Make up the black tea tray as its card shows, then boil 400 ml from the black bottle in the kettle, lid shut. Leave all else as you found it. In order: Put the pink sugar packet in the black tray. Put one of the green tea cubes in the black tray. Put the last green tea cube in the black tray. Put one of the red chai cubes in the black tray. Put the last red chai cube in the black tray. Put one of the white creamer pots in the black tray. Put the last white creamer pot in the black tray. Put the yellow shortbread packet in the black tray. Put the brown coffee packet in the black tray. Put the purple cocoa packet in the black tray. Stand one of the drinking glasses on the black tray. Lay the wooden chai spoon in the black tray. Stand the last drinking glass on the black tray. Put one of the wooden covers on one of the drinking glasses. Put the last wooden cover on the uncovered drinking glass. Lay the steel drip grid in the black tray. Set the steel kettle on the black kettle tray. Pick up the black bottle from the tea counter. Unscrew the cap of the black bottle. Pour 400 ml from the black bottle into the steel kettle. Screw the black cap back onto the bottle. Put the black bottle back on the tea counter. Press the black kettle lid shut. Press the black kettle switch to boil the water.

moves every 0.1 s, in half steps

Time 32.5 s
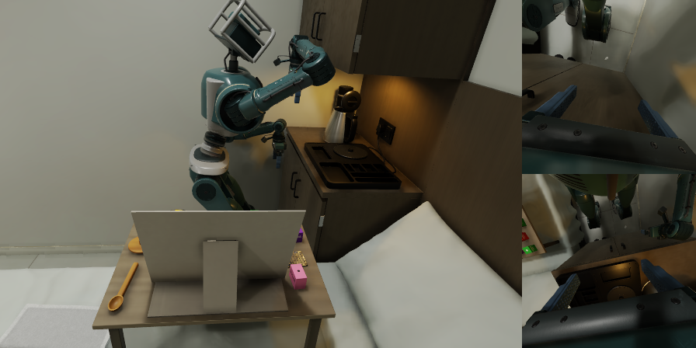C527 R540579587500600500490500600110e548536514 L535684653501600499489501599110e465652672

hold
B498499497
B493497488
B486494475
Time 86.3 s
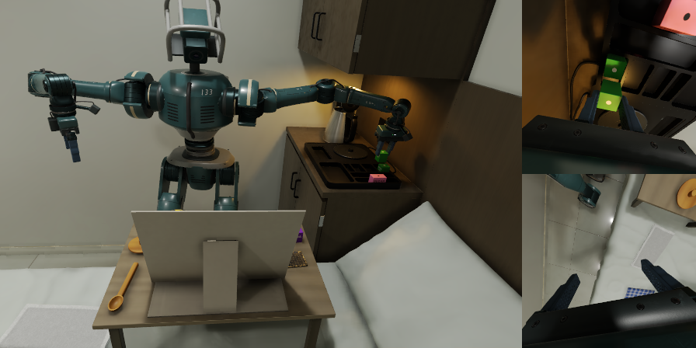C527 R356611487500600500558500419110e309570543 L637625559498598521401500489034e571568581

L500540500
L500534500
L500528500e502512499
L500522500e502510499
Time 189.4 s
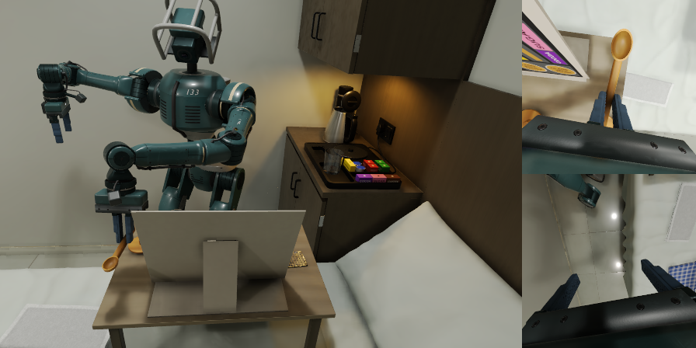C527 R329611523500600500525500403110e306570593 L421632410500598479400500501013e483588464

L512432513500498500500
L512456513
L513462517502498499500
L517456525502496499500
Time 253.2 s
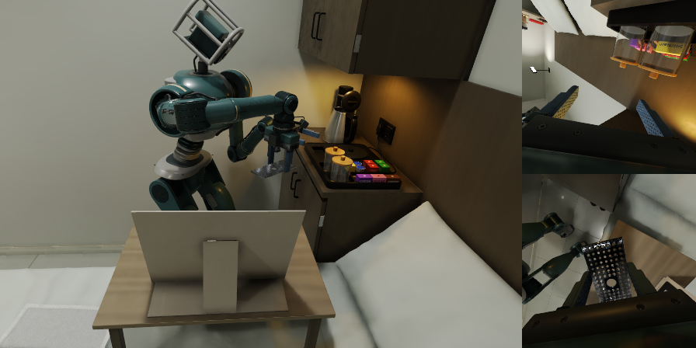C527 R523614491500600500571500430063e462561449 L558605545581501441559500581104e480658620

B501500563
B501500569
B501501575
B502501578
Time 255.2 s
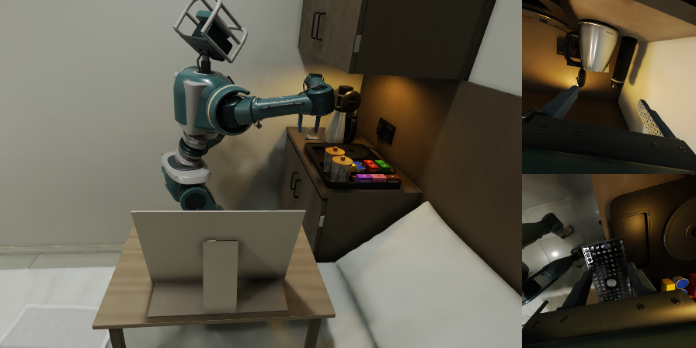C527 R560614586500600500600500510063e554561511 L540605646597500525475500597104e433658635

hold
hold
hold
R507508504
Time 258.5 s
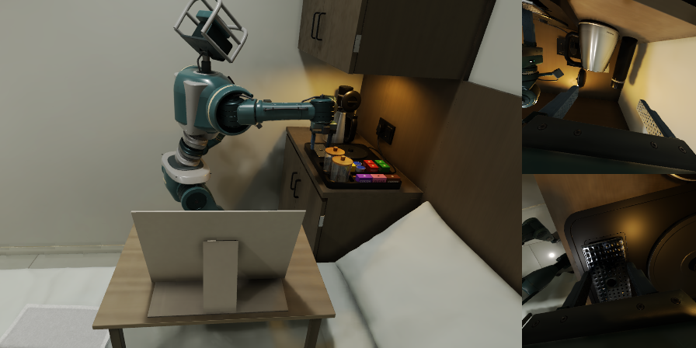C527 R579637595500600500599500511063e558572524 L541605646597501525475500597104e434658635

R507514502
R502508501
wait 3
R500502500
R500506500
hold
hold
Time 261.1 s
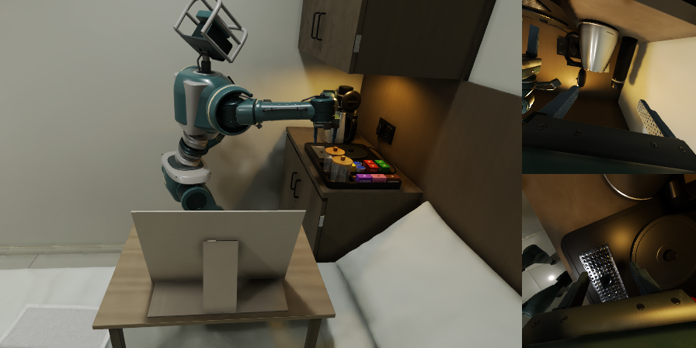C527 R584629598512598516599489490068e557570518 L541605646597500525475500597104e434658635

R538472525541548475500
R539470523541548475500
R539470523541548475500
R539470523543548474500
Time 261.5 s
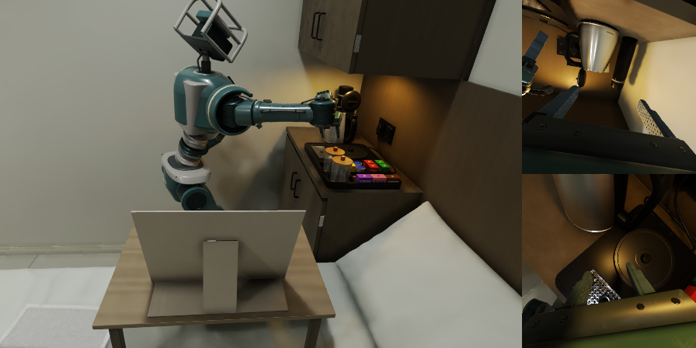C527 R592623603539585535586480452060e555571511 L541605646597500525475500597104e434658635

R539470521543548474500
R540470518541548475500
R540468518541548477500e506516515
R539468517541548477500e508516529
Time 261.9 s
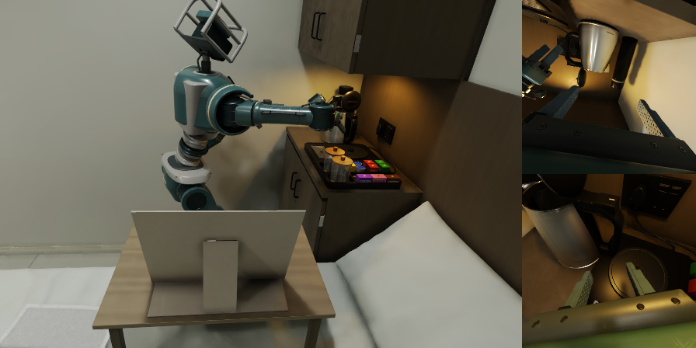C527 R601616607566564539560486421060e556574512 L541605646597500525475500597104e433657635

R543472516539546475500 Le502502499
R548484516534540479500
R550492516525530485500
R543504514514518492500
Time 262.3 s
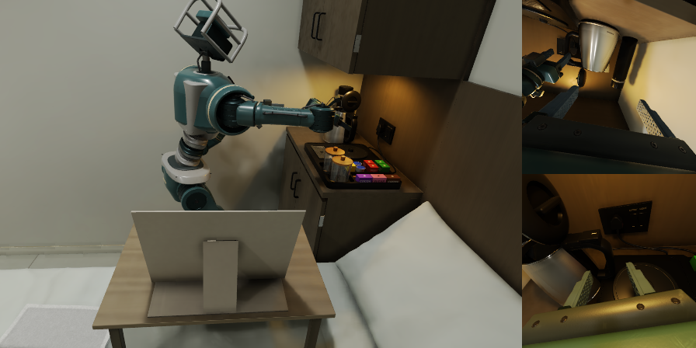C527 R610612611584545531534501406060e558579520 L540605646597500525475500597104e434658634

R531506508
R514506505501502498500
hold
hold
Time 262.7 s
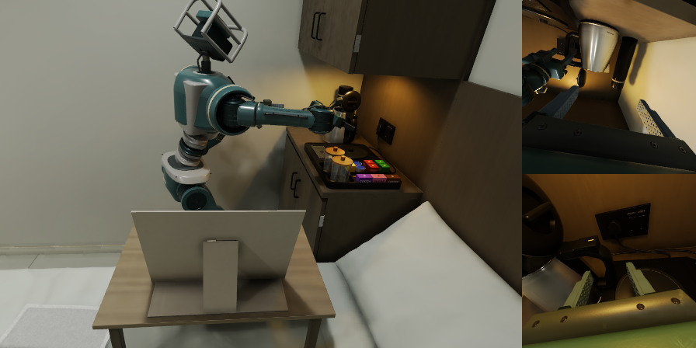C527 R614613612586542529531503405060e558581523 L541605646597500525475500597104e434658634

hold
hold
R502502499500504500486
R505506503500510500500
R514516507500516500500
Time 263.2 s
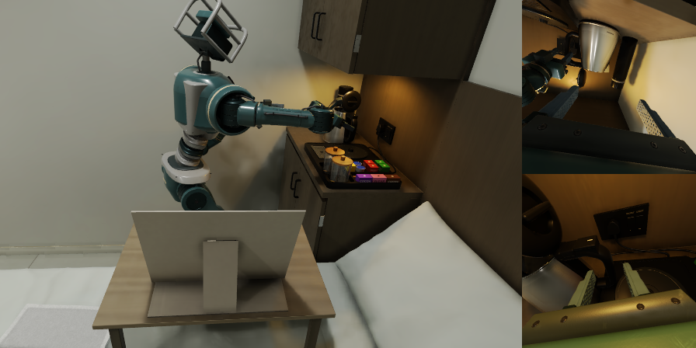C527 R614613612586542528529502404050e558581524 L540605646597500525475500597104e434658634

R527522509500518500500
R537524509500512500500
R539520508500504500460
R533516506500500500460
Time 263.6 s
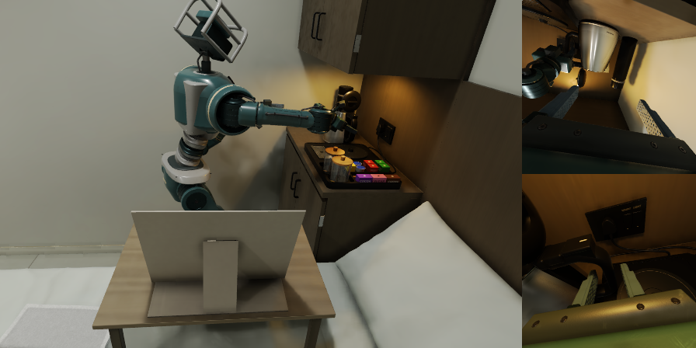C527 R621618614589542519520502402037e558584531 L541605646597500525475500597104e434658634

R522510505500500500463
R509504504
hold
hold
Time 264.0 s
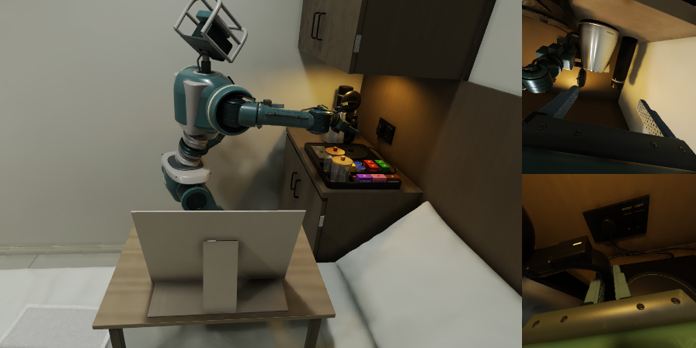C527 R624620615589542519520503402016e558585533 L541605646597500525475500597104e434658634

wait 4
R500490500
R500478500502500499500
R501456502
R500436500508500500500e504470491
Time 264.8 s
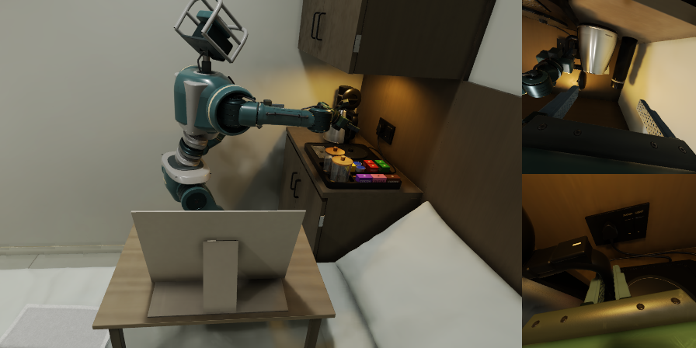C527 R624615615589543518520501402016e558583533 L541605646597501525475500597104e434658634

R499430496513500501500e500466485
R500442485513500501500
R502464468
R505484447506498500500
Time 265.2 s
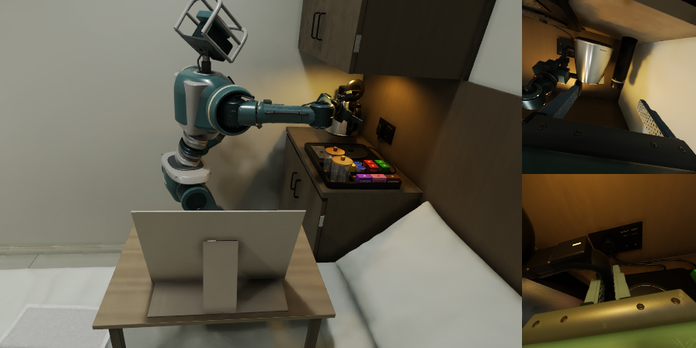C527 R625605610588542521520505402016e558578528 L541605646597501525475500597104e434658635

R507492424506496500500
R507494407
R506496397504498499500
R508496395504496499500e471500404
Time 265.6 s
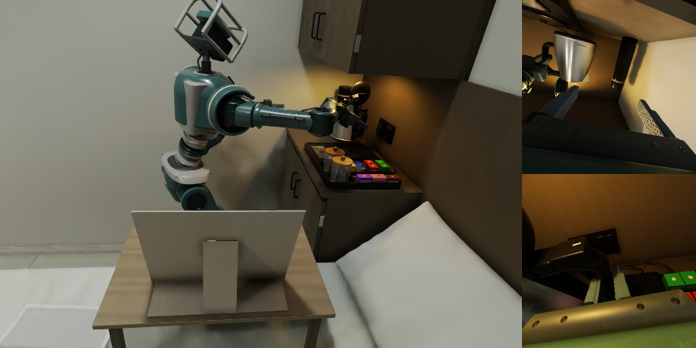C527 R626605591587542524524505403016e556578509 L541605646597500525475500597104e434658635

R508496397e463494404
R509494399506498500500
R506498412504498501500
R506494428504498501500
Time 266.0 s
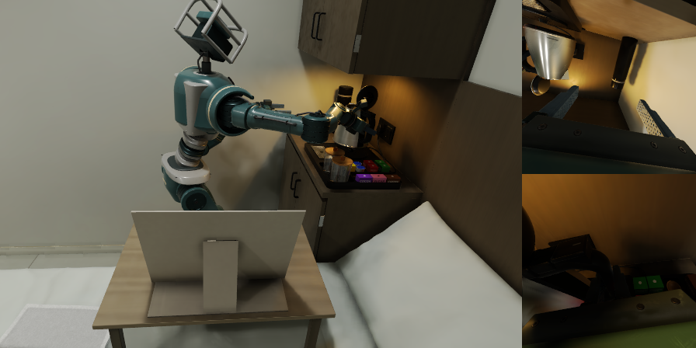C527 R628605571587542526527506404016e548578491 L541605646597501525475500597104e434658635

R502498452504498501500
R501496471
R499496488
hold
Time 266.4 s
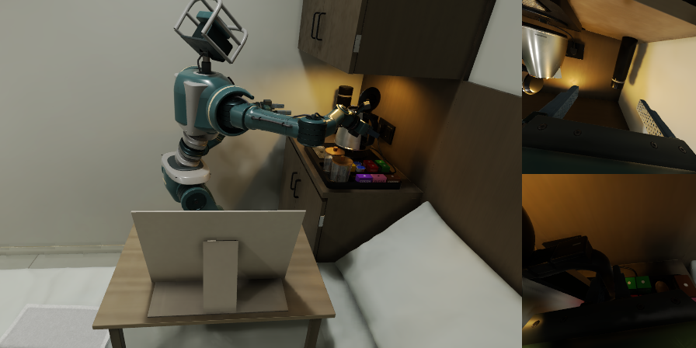C527 R628605565587542527527505404016e544579485 L541605646597501525475500597104e434658635

R500496500506500500500
hold
hold
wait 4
R496494501
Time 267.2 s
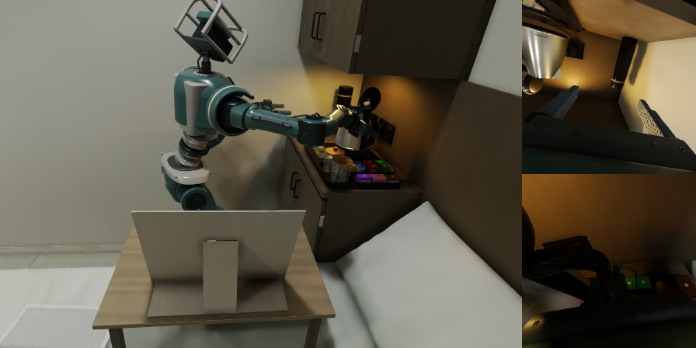C527 R629605565587542527527506404016e544579485 L541605646597501525475500597104e434658635

hold
hold
hold
R500502500e501494502 Le489488499
R498510501
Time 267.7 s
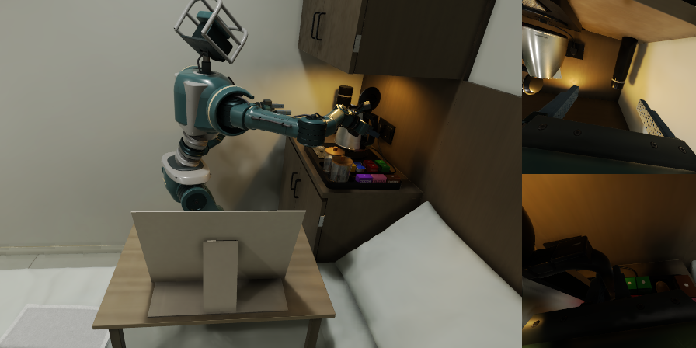C527 R629605565587542527527506404016e544578485 L541605646597501525475500597104e434658634

R498522501
R496530501502500501500
R500522500500500500500
R498512501498500501500
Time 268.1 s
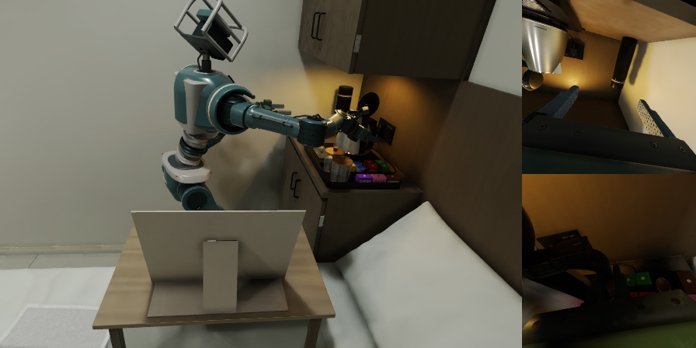C527 R629610565587542527527505404016e545580486 L541605646597501525475500597104e433657634

R498504501
hold
hold
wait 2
R498500501498500499530
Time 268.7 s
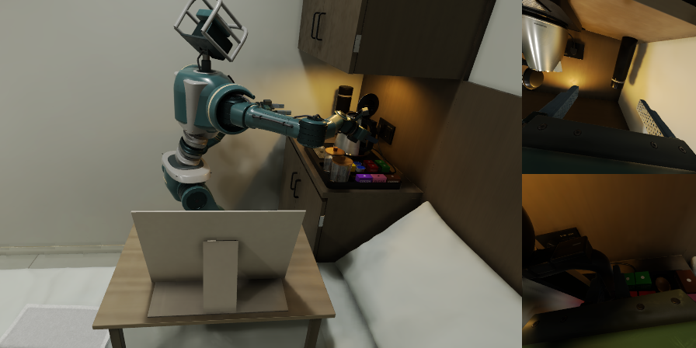C527 R629611565587542526527504404016e545580486 L541605646597500525475500597104e433657634

hold
hold
hold
hold
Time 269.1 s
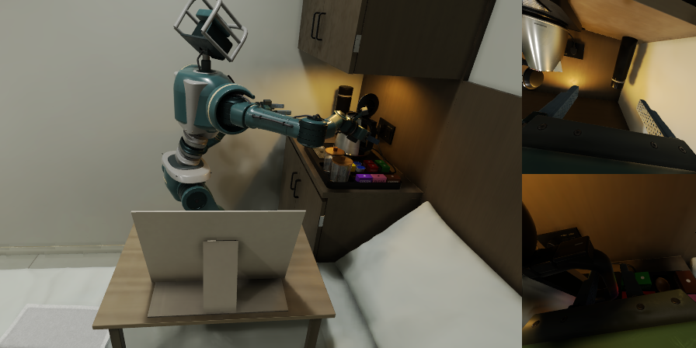C527 R628611565587542526527503404044e545580486 L541605646597500525475500597104e433657634

hold
R493498498
R481492492
R462480487
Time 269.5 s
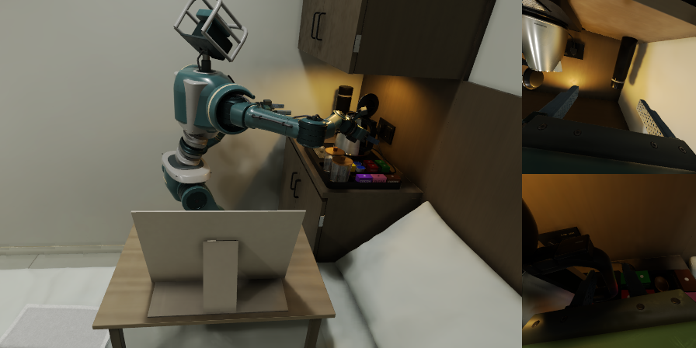C527 R627611565587542526527503404046e544580485 L541605646597501525475500597104e433657634

R440470483
R437468481
R451476486
R473488493
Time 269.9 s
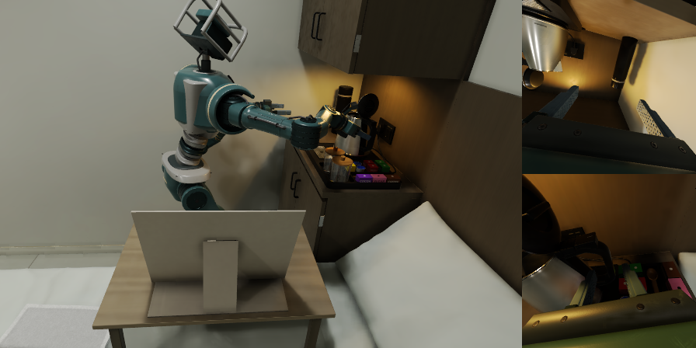C527 R615605561587542526527503404046e538579478 L540605646597500525475500597104e433657634

R489494497
hold
hold
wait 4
R500502500
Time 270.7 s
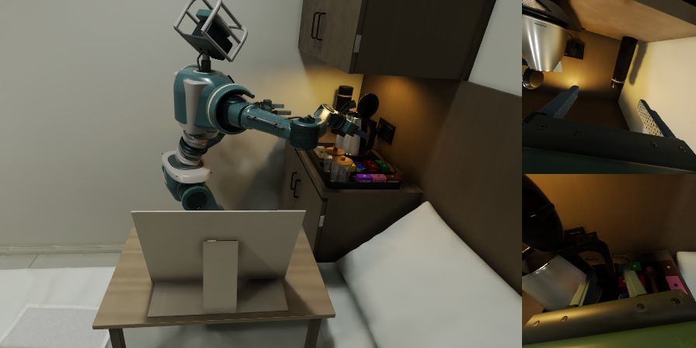C527 R614604561587542526527503404046e538579478 L541605646597500525475500597104e433657634

hold
R502502499
hold
hold
B500500499
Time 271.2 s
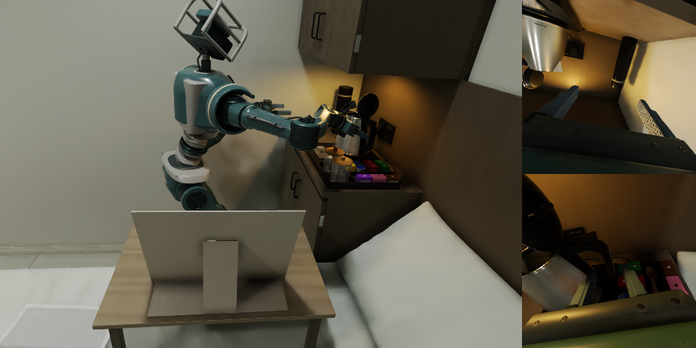C527 R614604561587542526527503404046e538579478 L541605646597500525475500597104e433657634

B504499489
B511496472
R502502499 B517494458
B517493456
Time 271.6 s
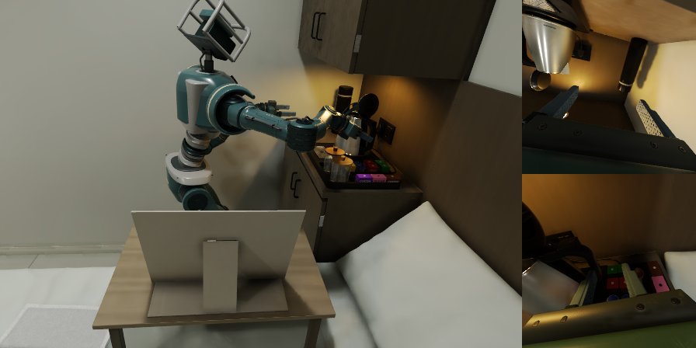C527 R616604550589542519520503402046e535579472 L549605640598500518482500598104e441657636

B513495468
hold
hold
hold
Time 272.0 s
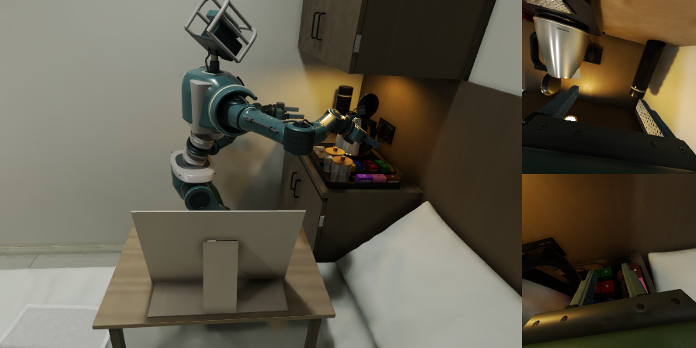C527 R618605540590542515515503401046e532579467 L557605634599500512488500599104e448657636

hold
hold
hold
hold
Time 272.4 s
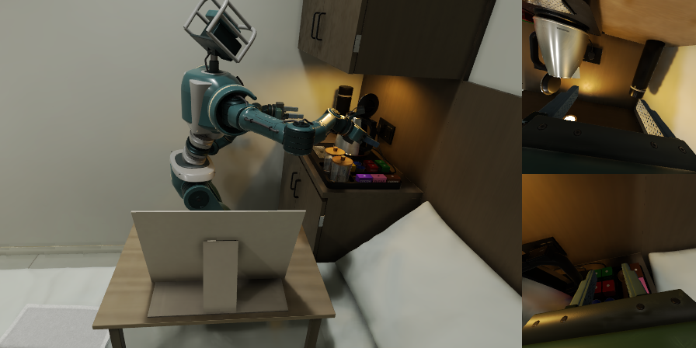C527 R618604540590542515515503401046e532579467 L556605634599500512488500599104e448657636

R486500504500500506540 L508502508
R470500510500502515540 L520504520500498500500
R441498520497504528540 L539506537500496500500
R414498527496506540540 L555508554500494500500
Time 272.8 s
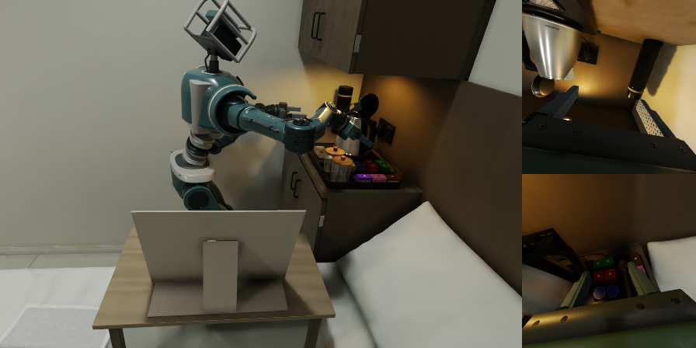C527 R609604543583554512512503401070e533578468 L562606640599500514486500599104e451656638

R389498535497508552534 L573512572500492500500
R372498540495508559500 L581516582500492500500
R364498542494508564500e538460542 L587516587500492500500
R360496543494508566500 L587516589500492500500
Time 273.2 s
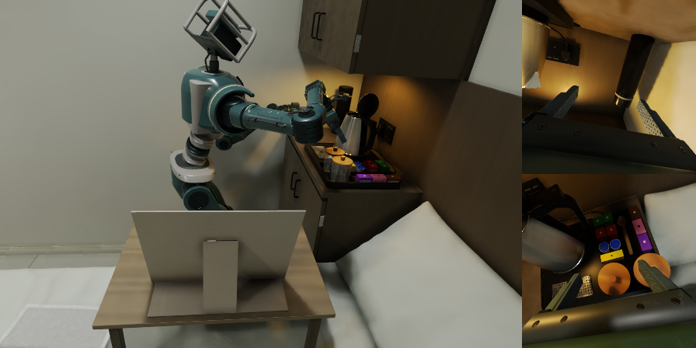C527 R583604551554584506505504400100e539572474 L579608657598500520480500598104e462653646

R358494543494510566500 L587516589500492500500
R360492541496510563500 L586516585502492499500
R373490537497508559500 L578512577502492499500
R393490532497506550500 L562510564500492500500
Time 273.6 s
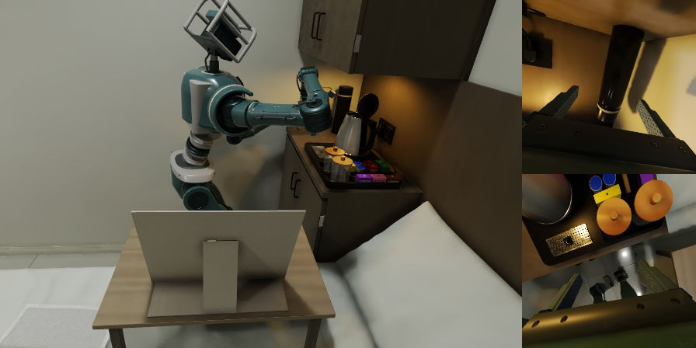C527 R555602559515599501498501400100e546566484 L596611674597500525475500597104e474647654

R422492525498506538500 L545508544
R450496515498504523500e509488518 L527506526
R475498507499502513500 L513502511500498500500
hold
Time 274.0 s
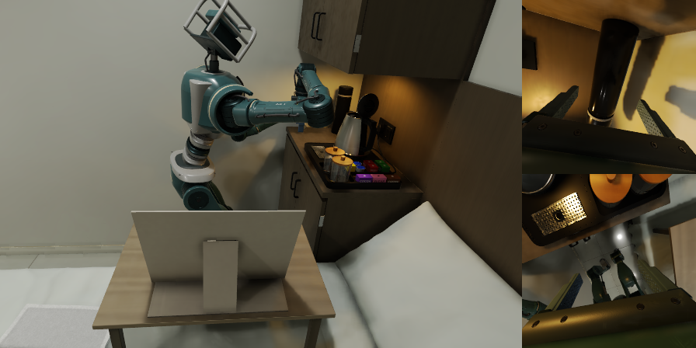C527 R546601561501600500496500400100e548563489 L601612680596500527473500596104e480643656

hold
hold
L500500500
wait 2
L509500502
L520500505
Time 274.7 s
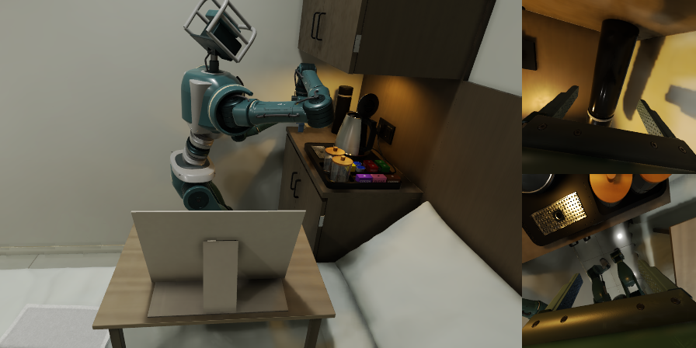C527 R546601561500600500496500400100e548563489 L601612680596500528472500596104e480643655

L539498508
L555498512
L566498516
L571500519
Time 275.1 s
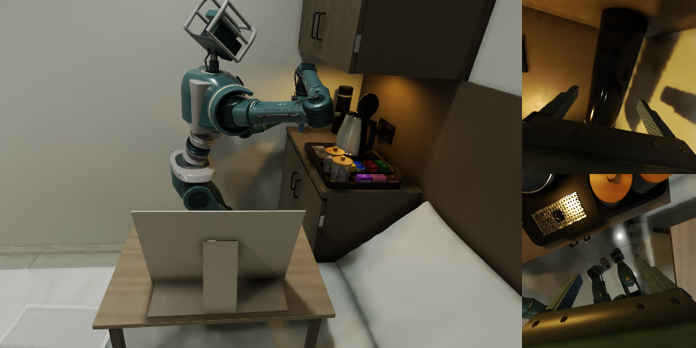C527 R546601561500600500496500400100e548563489 L612612682596500527473500596104e489637655

L569500517
L560500517502500501460
L545500513501500502460
L529500509500500500460
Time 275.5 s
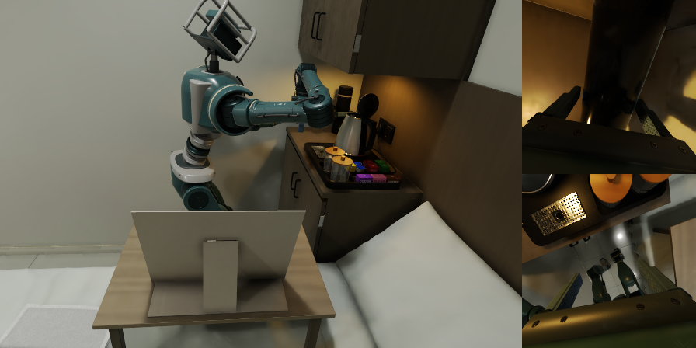C527 R546601561500600500496500400100e548563489 L625611686596500527473500596092e499626655

L513500503500500500460
L504500501500500500460
L499500502500500500490
L499500502500500500490
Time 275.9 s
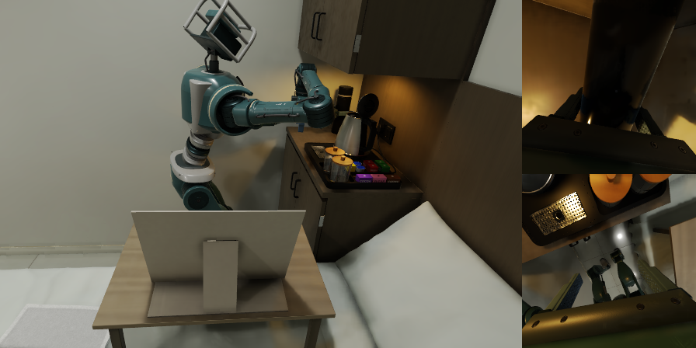C527 R546601561500600500496500400100e548563489 L627612686596500527473500596077e501625655

L501500502500500500490
hold
hold
hold
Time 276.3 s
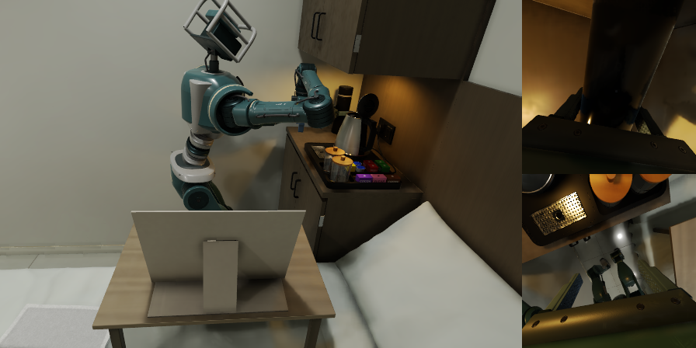C527 R546601561500600500496500400100e548563489 L627612686596500527473500596077e501624655

hold
L498488501
L495478497
L481470482500504500500
